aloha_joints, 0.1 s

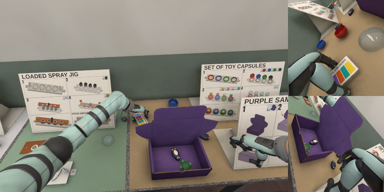R joints 7 53 3 131 95 -93 23, 379 -269 954, 2 2 -100, 74 67 3, 28, tips 13 11 91, 13 67 92, 5 37 62. L joints 47 25 -31 64 81 -69 -16, 585 113 813, 1 -2 -100, -56 83 -2, 61, tips 13 -3 105, 18 -80 107, 4 -75 105. Torso joints 273. Base. Camera 128 12 1407, 73 12 -67, 15 -99 -2
[0.825, 0.430, -0.533, 1.123, 1.406, -1.208, -0.278, 0.76, 0.013, -0.003, 0.105, 0.018, -0.080, 0.107, 0.004, -0.075, 0.105, 0.126, 0.926, 0.057, 2.290, 1.653, -1.627, 0.393, 0.35, 0.013, 0.011, 0.091, 0.013, 0.067, 0.092, 0.005, 0.037, 0.062, 0.273, 0.000, 0.000, 0.000]

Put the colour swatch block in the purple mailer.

[0.825, 0.430, -0.533, 1.123, 1.406, -1.208, -0.278, 0.73, 0.013, -0.007, 0.105, 0.018, -0.087, 0.105, 0.004, -0.070, 0.105, 0.126, 0.926, 0.058, 2.291, 1.652, -1.627, 0.393, 0.35, 0.012, 0.011, 0.091, 0.013, 0.067, 0.092, 0.005, 0.037, 0.063, 0.273, 0.000, 0.000, 0.000]
